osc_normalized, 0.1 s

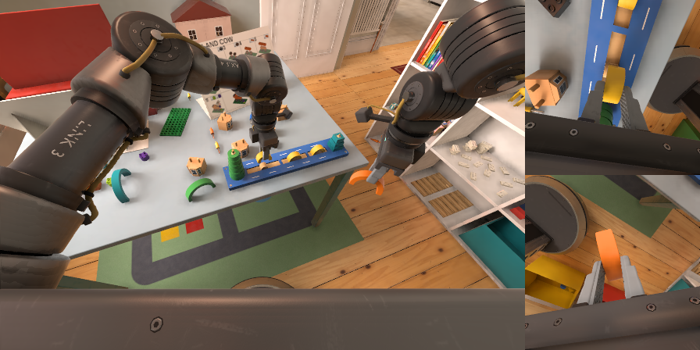R 400 -272 232, 0 0 -100, 89 -46 0, 24. L 581 -7 101, -1 0 -100, -94 -33 1, 24. Base. Head 0 55. Camera 123 -1 623, 57 0 -82, 0 -100 0

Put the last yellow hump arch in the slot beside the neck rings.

[0.000, 0.000, 0.000, 0.000, 0.000, 0.000, 1.00, 0.000, -0.004, -0.043, 0.000, 0.000, 0.000, 1.00, 0.000, 0.000, 0.000, 0.000, 0.000]
